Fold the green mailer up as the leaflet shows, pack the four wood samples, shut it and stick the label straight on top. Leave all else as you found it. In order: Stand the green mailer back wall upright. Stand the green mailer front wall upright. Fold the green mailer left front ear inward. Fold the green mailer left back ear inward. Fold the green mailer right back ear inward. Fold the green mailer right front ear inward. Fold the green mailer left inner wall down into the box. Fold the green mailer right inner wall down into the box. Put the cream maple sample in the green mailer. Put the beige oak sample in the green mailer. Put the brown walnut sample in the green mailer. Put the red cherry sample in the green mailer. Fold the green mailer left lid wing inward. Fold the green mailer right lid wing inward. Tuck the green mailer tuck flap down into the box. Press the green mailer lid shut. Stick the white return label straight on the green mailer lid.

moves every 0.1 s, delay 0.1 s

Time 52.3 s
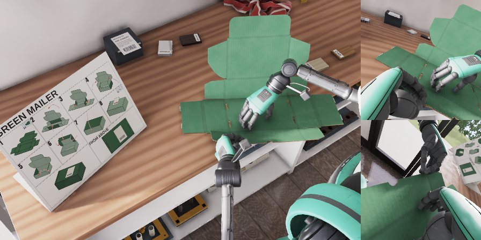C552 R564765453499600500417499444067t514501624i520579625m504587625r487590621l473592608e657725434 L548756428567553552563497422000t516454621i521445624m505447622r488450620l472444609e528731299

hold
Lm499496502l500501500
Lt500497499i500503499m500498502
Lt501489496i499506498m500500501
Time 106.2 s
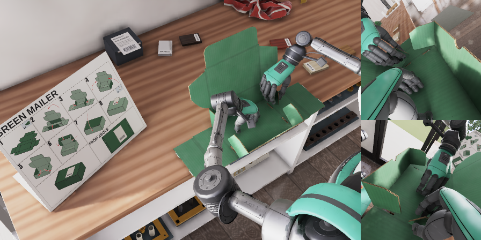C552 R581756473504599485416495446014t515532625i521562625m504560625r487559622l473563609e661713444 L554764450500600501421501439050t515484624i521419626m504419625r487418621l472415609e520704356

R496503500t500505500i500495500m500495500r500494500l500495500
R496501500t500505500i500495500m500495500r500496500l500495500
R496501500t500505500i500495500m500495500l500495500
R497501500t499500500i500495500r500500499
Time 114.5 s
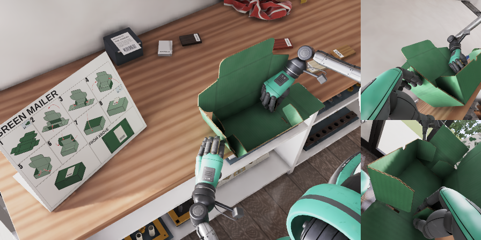C552 R580765470496600496416495445000t517541624i521555626m504552625r488551621l474550609e666716440 L527750411519556581487583445068t515491626i520410626m504405626r487405622l472404607e546735285

Lt500510499i501495499m500500499
Lt500511498i501494498e506503503
Li501493499m500499500e515507508
Li501494499e522510511
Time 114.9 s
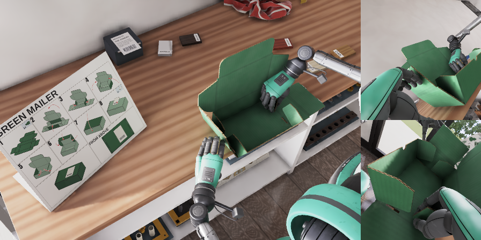C552 R580765470496600496416495445000t517541624i521555626m504552625r488551621l474550609e666716440 L527750411519556581487583446077t515499625i521408625m504406625r487405622l472404607e547736285

Lt500501500e524510513
Le517506510
hold
hold
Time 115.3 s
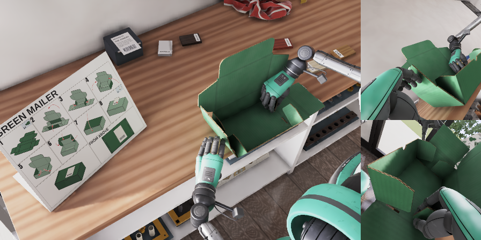C552 R580765470496600496416495445000t517541624i521555626m504552625r488551621l474550609e666716440 L527749411519556581487583446081t515501624i521404625m504406625r487405622l472404607e555739290

hold
L510497507496495500500i500501500m500501500
L520493512492491501500m500500499r500501500l500501500
L526490513491489501500t500495501i500504501m500501500
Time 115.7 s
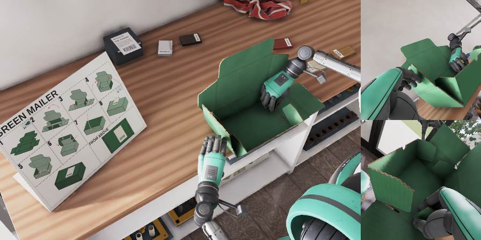C552 R580765470496600496416495445000t517541624i521555626m504552625r488551621l474550609e666716440 L529749412515559579490581442081t515501624i521405625m504406625r487405622l472404607e556739289

L526489513492488501500t500491501i500506501m500502500r500502500e505498490
L526489513493488501500t500489501i500506501m500503501r500501500e528505503
L524490513493489501500t500491500m500503500e549508515
L521497510491489500500t500498500i501500500m500501500e553504517
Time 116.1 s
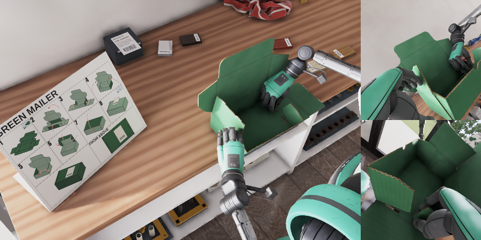C552 R580765470496600496416495445000t517541624i521555626m504552625r488551621l474550609e666716440 L540744417501567574500574433066t515491626i520412626m504408626r487407622l472405607e561739286

L519505507491490500500t500506500i501496500m500498500r500499500e548499514
L518510507492492500500t500512499i501492499m500495500r500497500l500498500e541497512
L518511510494494500500t500508499i501495499m500498500r501500500l501500500e532497511
L515509513496498500500i502497499r500501500e511500509
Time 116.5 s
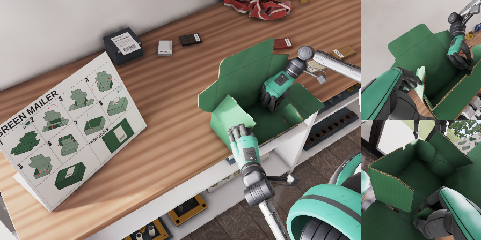C552 R580765470496600496416495445000t517541624i521555626m504552625r488551621l474550609e666716440 L548745419492575566510566426076t515497625i519407626m504406625r487405622l472404607e582739292

L510508515496502500500i502501500m500502500r500502500l500503502e488504507
L503506514496508500500t500499500m500501500r500503500l500502501e464508504
L498504512496512500500t500494501i501505501m500502500r500505500l500504502e446508503
L496504511496514500500t500489501i501508501m500503500e443506504
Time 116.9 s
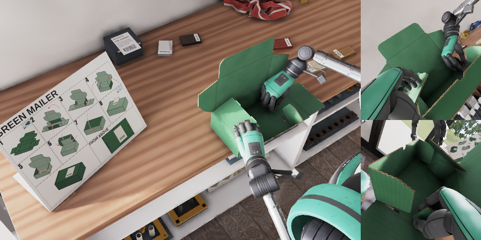C552 R580765470496600496416495445000t517541624i521555626m504552625r488551621l474550609e666716440 L551746423495577563506564423077t515498625i520406625m504407625r488408622l473408608e579740295

L496504511496514500500t500488500r500504500l500502501e447502508
L496502511496514500500e452498510
L496501511495514500500t500492499i500505500m500503500r500503500l500503500e456495513
L495504510489513501500t500492499i500506500m500505500r500505500l500505500e463495520
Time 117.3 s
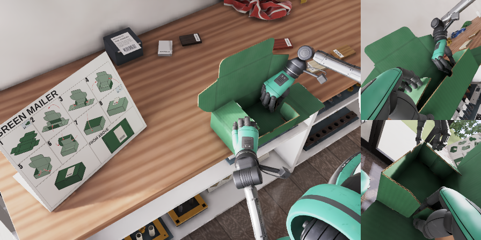C552 R580765470496600496416495445000t517541624i521555626m504552625r488551621l474550609e666716440 L551747426507580559490559420063t516489625i521413626m504410625r488413622l473411609e557741297

L496507508483511503500t500492499i500506499m500506499r500506500l500505500e470496527
L497506506486507503500t500492499i500507499m500506499r500507500l499504499
R501516501 Lt499495500i500506500m500506500r500506500l499503498
Lt499498500i500504500r500506500l499503498
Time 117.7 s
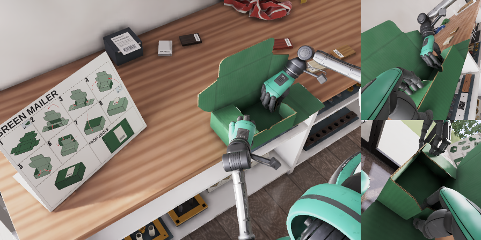C552 R580765470496600496416494445000t517541624i521555626m504552625r488551621l474550609e666716440 L550749427511590543477544413050t517482624i521420625m504416625r488420622l473420611e544739306

Lt498499500m500505500l500502499
Li500502500r500504500l500503500
Lm500504500r500504500
Lt499500500r500501500
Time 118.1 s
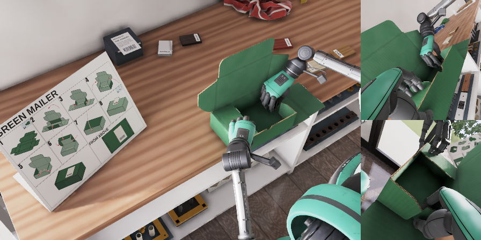C552 R580765470496600496416494445000t517541624i521555626m504552625r488551621l474550609e666716440 L550749427511590543477544413046t517482624i521423625m504419625r488424622l473423609e544739307

L497503501498502500500i500499500m500502500r500499500l500499500
L495503498496505500500t498504500i500496500m500498500r500495500l500495500
L492502497496508501500t498506500i500495500m500497500r500493500l500492500
L491502497495510501500t498509500i500492500m500495500r500491500l501492500
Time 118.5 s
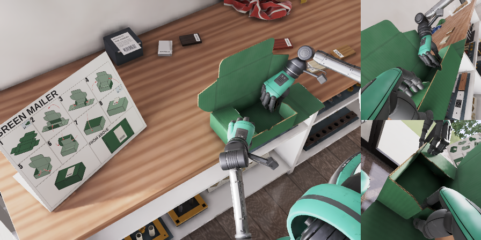C552 R580765470496600496416494445000t517541624i521555626m504552625r488551621l474550609e666716440 L549749426512591539472541413050t516484624i521421625m504418625r488422622l473421610e542739307

L490502499495511501500t499505500i500496500m500499500r500495500l500494500
L490503500495512502500t499506500i500495500m500498500r500495500
L489503503497513502500t500501500i501500500m500502500r500499500l500498500
L490503506499516502500m500504500
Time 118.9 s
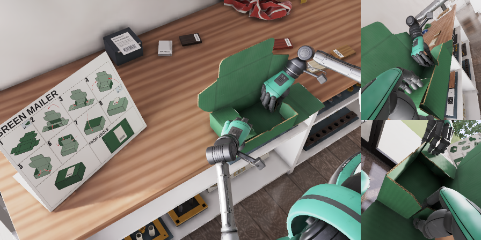C552 R580765470496600496416495445000t517541624i521555626m504552625r488551621l474550609e666716440 L546749424516593532457535417064t515492624i521415625m504411625r488414622l473413610e533735310

L491503510501518502500t500496500i500504500r500504500l500502500
L492503512502519503500m499505500
L492504512503519503500t500495500i500505500m499505500r500505500l500504500
L492504512503519502500t500499500i500501500m499500500r500504500l500504500
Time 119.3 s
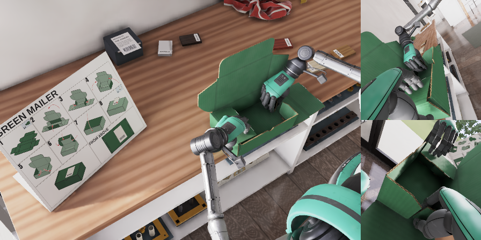C552 R580765470496600496416495445000t517541624i521555626m504552625r488551621l474550609e666716440 L543750427520593530435536433058t515489624i521417625m504415625r488417622l473415610e527732317

L493506513502517504500t500494500i500504500m500501500
L494508514500512509500r500502500
L496510515499506513500t500494500i499506500m500502500r500502500l500502500
L497512515499502515500
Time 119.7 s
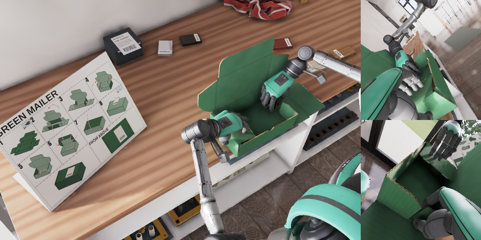C552 R580765470496600496416495445000t517541624i521555626m504552625r488551621l474550609e666716440 L541751431518594528419531450052t515484625i522417625m504416625r488421622l473419610e524727327

L496515515497500514500
L494519514495499510500
L493520513493499506500t500496499i500507500m500504500r500503500l500503500
L492518511493499502500r500505500l500504500
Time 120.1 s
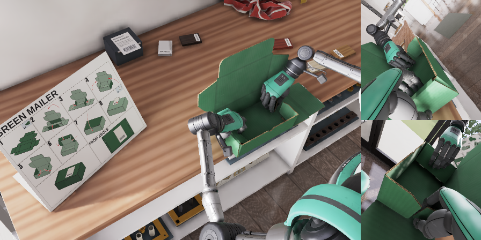C552 R580765470496600496416495445000t517541624i521555626m504552625r488551621l474550609e666716440 L539757436503597523415514449048t515481624i521420625m504417625r488422622l473421610e523725333

L493513508495500500500t500496500i500506500m500504500l500504500
L494508505t500497500i500506500m500504500r500504500l500504500
L495504503500500499500t500496499i500506499r500503500
L495502502501500499500t500494499i500507499m500504500r500504500l500503500
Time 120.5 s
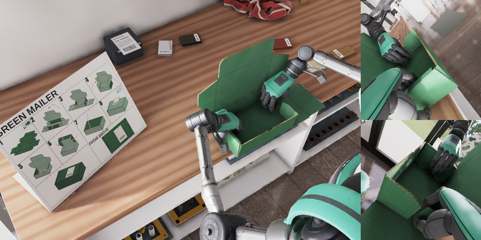C552 R580765470496600496416494445000t517541624i521555626m504552625r488551621l474550609e666716440 L537761438502598518415511449038t515477624i521425626m504423625r488427622l473426610e524723338

L495502502502500498500t500493499i500507499m500504500r500504500l500503500
L496501502504500497500t500494499i500507499m500504499
L497500501505501496500t501493499i499508499m500504499r500503499l500503500
L497500500506501496500t501493499i499508499m500504500r500503499l500503500
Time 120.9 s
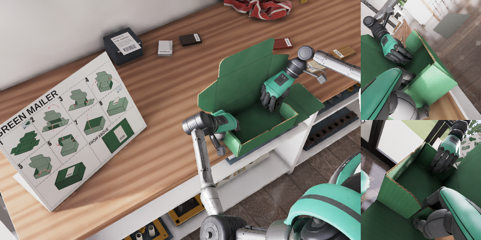C552 R580765470496600496416494445000t517541624i521555626m504552625r488551621l474550609e666716440 L536761438505597522415516450026t515469623i521430625m504428625r488431622l472429610e524724337

L497500501506501495500t501493499i499509499m500504500l500503500
L497499501506501495500t500492498i500511498m500504500l500503500
L496499501506501496500t501490497i500512497m500505499r500503499l500503500
L496499501506501496500t501488497i500513497m500505499l500503500
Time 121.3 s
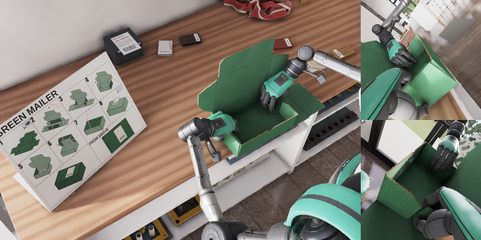C552 R580765470496600496416494445000t517541624i521555626m504552625r488551621l474550609e666716440 L536761438512594531416526453021t516467623i521431626m504431625r487432622l472433610e525726334

L496500501504501497500t501487496i499513497m500505499l500502499
L497500501502501498500t501486495i499514496m500505498l501503499
Lt501485495i499514496m500506498
Lt501484494i500514496r500502500l501502500
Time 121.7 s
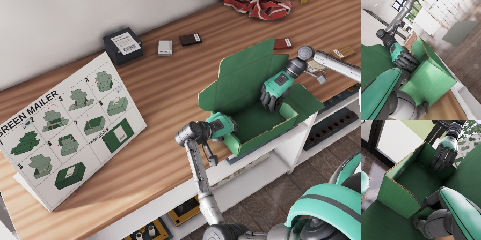C552 R580765470496600496416494445000t517541624i521555626m504553625r488551621l474550609e666716440 L535761437516592535416531456017t516465622i521434625m504433625r487433621l472433609e525727333

Lt501484494i500514496
Lt501482493i500515496m501505499r500502500
hold
Lt501480492i499515495m500506498r500503499l500503499
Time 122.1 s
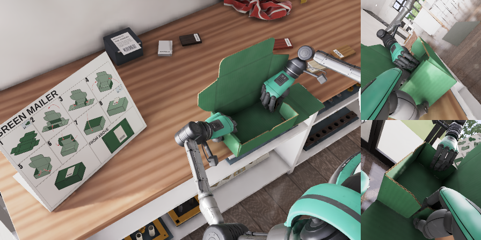C552 R580765470496600496416494445000t517541624i521555626m504552625r488551621l474550609e666716440 L535761437516592535416531456014t516464622i521435626m504435625r487434621l472434609e525727333

Lt501479491i499516495m500506498
Lt501477490i499517494m500507497
hold
Lt502475489i499516494m500506498l501502500
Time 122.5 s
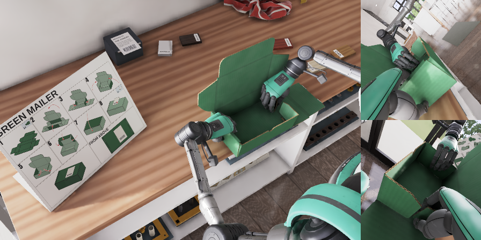C552 R580765470496600496416494445000t517541624i521555626m504552625r488551621l474550609e666716440 L535761437516592535416531456011t516463622i521438625m504437624r487436621l472435609e525727333

hold
Lt502473487i499517494m500506498r501502500
hold
Lt502471486i499518494m500507498l501503500
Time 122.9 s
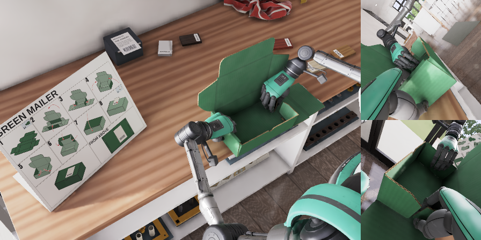C552 R580765470496600496416494446000t517541624i521555626m504552625r488551621l474550609e666716440 L535761437515592535416531456009t516462622i521439625m504438624r488437621l472435609e525727333

Lt502470485i498518493r500502500
Lt503469484i498518493m501507498
Lt503467483i499519493r500502500l501503499
Lt504466482i500519493m501506498r500503499
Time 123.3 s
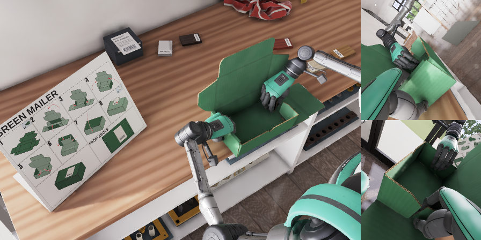C552 R580765470496600496416494446000t517541624i521555626m504552625r488551621l474550609e666716440 L535761437515593535416530455007t516462623i520441624m504440624r488438621l473436609e525727333

hold
hold
Lt503467482i499516493m500504498l500501500
Lt503469484i499514494m500503499
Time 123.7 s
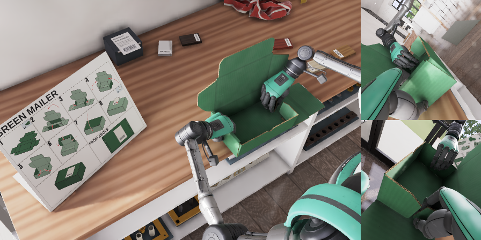C552 R580765470496600496416494445000t517541624i521555626m504552625r488551621l474550609e666716440 L535761437514593534416530455005t516462623i521443624m505442624r488440620l473437609e525727333

Lt503470485i499513495r500501500
Lt502475488i499511495m500502499
L499500503505500502500t501489496i500505498m500501499
L499500505510499508500t500501500i501500500m500500499r500499500l500499500
L499500506512499512500i500499500m500499500
L499501506512499513500l500499500
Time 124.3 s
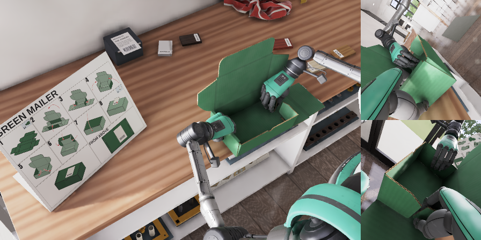C552 R580765470496600496416494446000t517542624i521555626m504552625r488551621l474550609e666716440 L534760438508591540414527456007t517464623i521443624m505441624r488440621l473437609e526728330

L498502505512498513500l500501500
L499503505512498512500m500501500r500502500
L499503505508499508500
Lt499500500i500498500m499498501r500501501l500503500
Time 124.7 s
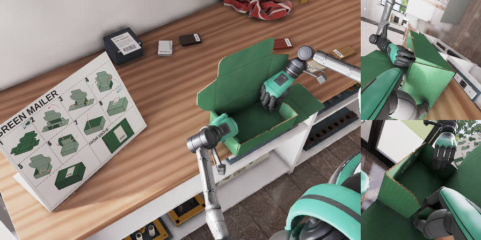C552 R580765470496600496416494446000t517542624i521555626m504552625r488551621l474550609e666716440 L534760440490582556411518458009t516465623i521442624m505441624r488439620l473437609e527731324

Lt499497499i500500501r500503501l500504500
L499501502500500500500
L499501502i500501500
Li500501499m500501500r500501500l499500500
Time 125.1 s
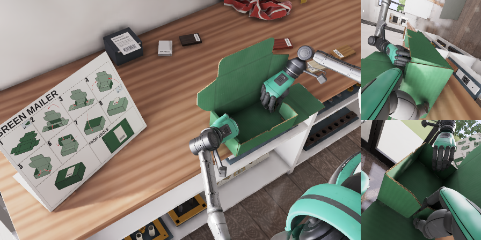C552 R580765470496600496416494446000t517542624i521555626m504552625r488551621l474550609e666716440 L533760440488580559411517458010t516465623i521441625m504439625r488442622l473440609e528731323

hold
Ll500501500
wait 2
L499503503
L499505503
L499508502t500497500
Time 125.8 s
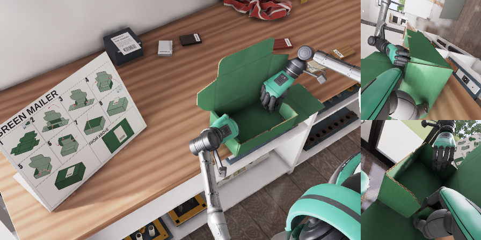C552 R580765470496600496416494446000t517542624i521555626m504552625r488551621l474550609e666716440 L533760440488580559411517458009t516465623i521442624m504440625r488442622l472440609e528731323

L499510502
L499512502
L499514502t500496499i500501500
L499516502
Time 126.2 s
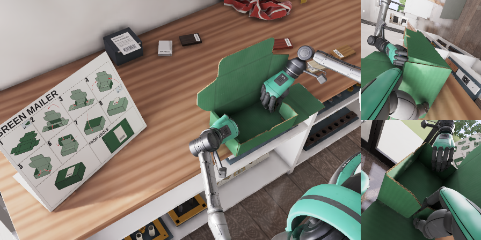C552 R580765470496600496416494446000t517542624i521555626m503552625r488551621l473550609e666716440 L533761440488580559411518458010t515465624i521442624m504440625r488442622l472440609e528731323

L499518502
L499519502r500501499
L499519502
L499520502
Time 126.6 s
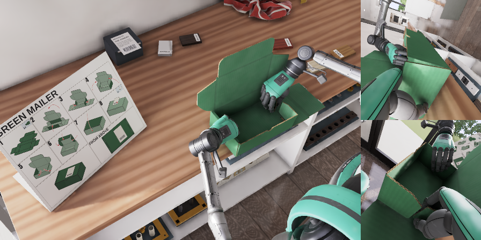C552 R580765470496600496416494446000t517542624i521555626m503552625r488551621l473550609e666716440 L533762440489581558411518458009t514465624i521443624m504440625r488442622l472440609e528731323

hold
hold
L498520502
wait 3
R501516501
L499521502
R501517501
hold
L498520502
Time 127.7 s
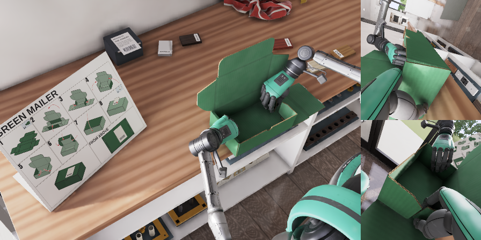C552 R580765470496600496416494446000t517542624i521555626m503552625r488551621l473550609e666716440 L534762440489581557411518457010t513466624i521443624m504440625r488443621l472440609e528731324

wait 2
R499506503498493499500t500507498i499496498m500498499r500499500
R501508502498486498500t500501500i500499500m500499500r500499500l499500500
R500506501499483498500t500499500i500501500m500501500r500501500l500501500
R500502500499483498500t500498500m500502500r500503500l501502500
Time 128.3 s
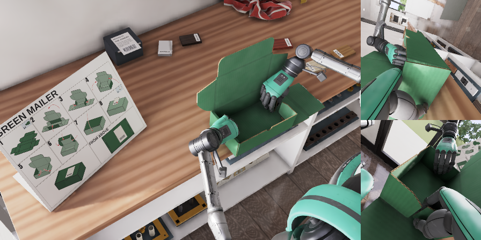C552 R580765470497600495422494438000t517542624i521557626m503553625r488550621l473550609e663716441 L534762440489581557411518457010t513466624i521443624m504440625r488443621l472441609e528731324

R500496500499487499500t500497500i500501500m500503500r500504500l501503500
R499487501t500501500i500499500m500501500r500501500l501500500
R499475501499505500500t500497499i500503499m500504500r500504500l500504500
R500465500499513500500t499489500i500508499m500511500r500508500l498513500
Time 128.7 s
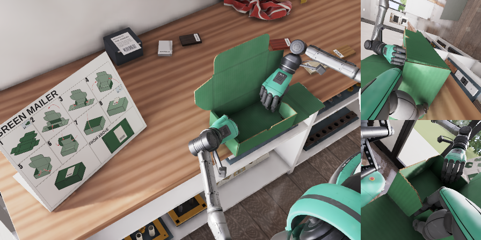C552 R580762470499600494434495425003t517538624i521558626m503555625r488553621l474552609e659714443 L533762440489581557411518458010t514466624i521443624m504440625r488443621l472441609e528731323

R502458498499518499500t499481499i500514499m500516500r500514500l498521500
R502459498500519499500t499483500i500514500m501514500r500517500l499519500
R500474499500512500500t499490500m501510500r500513500l500512500
Rr500508500l500506500
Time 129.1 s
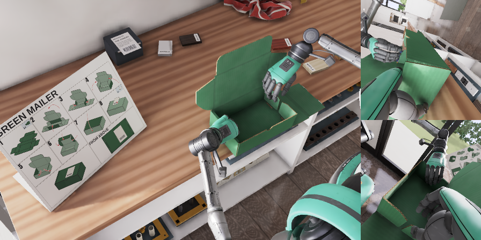C552 R581745468498600495418495443032t516523624i521571625m504570625r488566621l472571610e668711444 L534762441489581557411518458010t514466624i521443624m504440625r488443621l472441609e528731323

Rl500503500
R498502503499500500500
R501502502499501501500t500498501i500502500m500502500r500503500l500503500 Lt502496499r500499500
R511501500499504505500t500493501i500508500m500508500r500508500l500508500e525491495 L499517500t502498499i500498500m500498500r500497500l500498500
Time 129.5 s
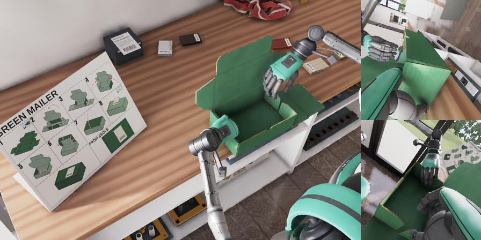C552 R581742468497600495416495446041t515519624i521574625m504574625r488574621l472577609e669710443 L534762441489581557411518458010t514466624i521443624m504440625r488443621l472441609e528731323

R521500496500508509500t500487500i500513500m500513500r500513500l500513499e545485487 L499514500t502503501i500494501m500496501r500494500l500496500
R526499493500510511500t500484500i500516500m500516500r500517500l501512498 L499511500t501507501i500492501m500494501r500492500l500492500
R526498491500509512500t500482500i500516500m500517500r500516500l500512497 L499507499501501502500t501504501i500496501m500498501r500496500l500495500
R526500490500509512500t500484500i500515500m500515500r500515500l500510496e540499465 L499499499497500501500t500507500i500493500m500494500r500493500l500492500
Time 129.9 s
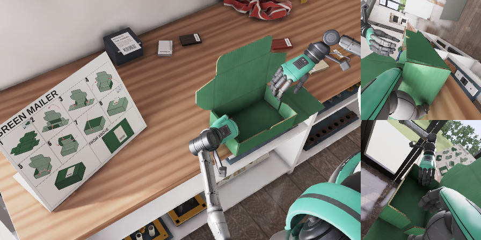C552 R589742466485599495412485455065t515507625i521587626m504587625r488588622l472590609e685705438 L534762440489581557411518458017t515469624i521437625m504436625r488437621l472436609e528731323

R527504490500510512500l500508497e530517453 L499489500492498499500i500495500
R530507490499511513500l500506497 L500480501489497498500
R533509490499511514500 L502473501486497497500t500501500i500499500m500499500r500499500
R540519487500514518500 L505465503480496495500t500506500i500495500m500495500r500495500l500494500
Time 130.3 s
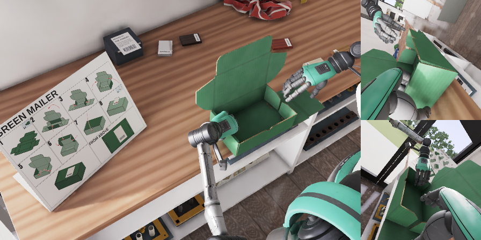C552 R599742462466594499411468468095t515492624i521602625m504602626r488602622l473601604e699710420 L533758440490587547412514454029t515475624i521431625m504431625r488430621l472429609e525729326

R545529485500518522500 L509459508475495494500
R544540486500521524500 L517468513476495494500
R536547488500521524500 L523484516480495495500i500498500
R525554489499520524500e465521448 L525504516486497496500
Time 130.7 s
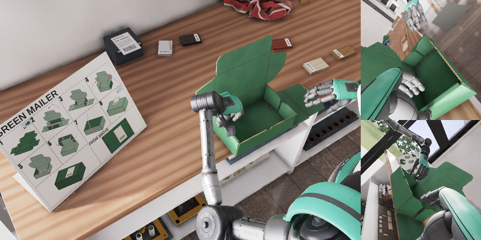C552 R616751458440579512420441489096t515491624i521602626m504602626r488602622l473601604e699722383 L538743442495598517416505446039t515480624i521426625m504426625r488426621l472423609e522719343

R514558492500519525500e469517472 L522519514491498498500
R506560495500520525500e463521489 L516532510
R500559499500520524500e453527501 L509538506
R493553503500517521500e450527515 L503539501
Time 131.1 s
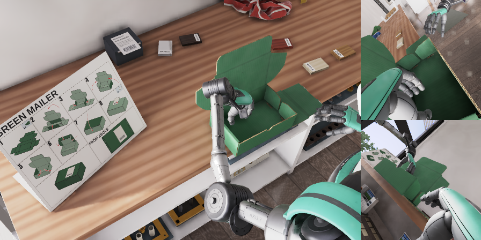C552 R624774455422553533447416510096t515491624i521602626m504602626r488602622l473601604e684731368 L547750447498600501418499442040t515481624i521426625m504426625r488425621l472423609e528716353

R487542509501514517500e453523526 L500534499
R482522520501508511500e465516531 L500526500
R481507526501502505500e480509530 L500519500
R488500518 L500512499
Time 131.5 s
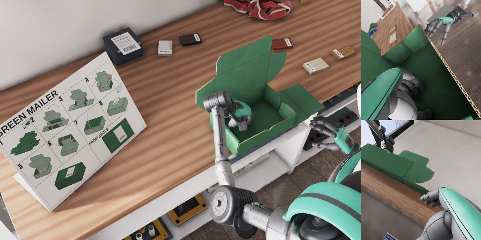C552 R619790460419532550473405517096t515491624i521602626m504602626r488602622l473601604e665740377 L548763448498600502418500443040t515481624i521427625m504426625r488425621l472423609e531719352

R496500507
hold
R499500501500500500500 Lt501498500i500497501m501499500
Li500496501
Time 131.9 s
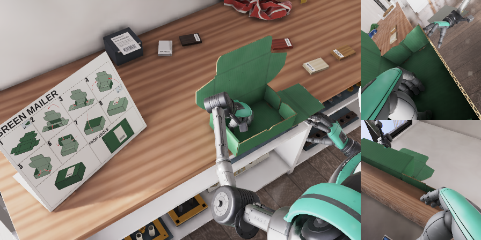C552 R617790465419531550474405516096t515491624i521602626m504602626r488602622l473601604e663741382 L548764448498600502418500442040t514482624i521428625m504426625r488425621l472423609e531719352

hold
L498512499499500500500m500499500
R500501501 Li500495501
Lt501498500
R500501501
